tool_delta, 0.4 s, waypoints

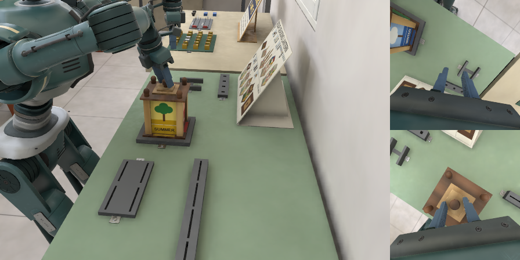R -87 441 1049, 27 94 21, 62 0 -79, 37. L -78 407 1315, 0 100 0, -16 0 99, 32. Base. Camera 621, 0 51 86, 100 -1 0

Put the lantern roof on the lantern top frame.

R500514461499499500500 B500500500
